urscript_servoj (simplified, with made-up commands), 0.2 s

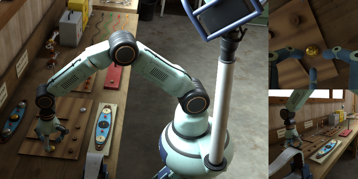R joints -4 39 85 -1 49 -21, 554 42 35, -1 0 -100, 90 43 -1, 45, tips 0 -30 133, 26 15 133, -27 15 133. Torso joints 273. Base. Camera 379 1095 1090, -12 -80 -59, -99 9 8
servoj([-0.0736, 0.6798, 1.4772, -0.0134, 0.8519, -0.3639])
rq_move(175)
set_thumb([0.000, -0.030, 0.133])
set_index([0.026, 0.015, 0.133])
set_middle([-0.027, 0.015, 0.133])
set_torso([0.273])
set_base([0.000, 0.000, 0.0000])

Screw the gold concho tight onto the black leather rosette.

servoj([-0.0710, 0.6954, 1.4807, -0.0132, 0.8322, -0.3671])
set_index([0.026, 0.015, 0.132])
set_middle([-0.026, 0.015, 0.133])
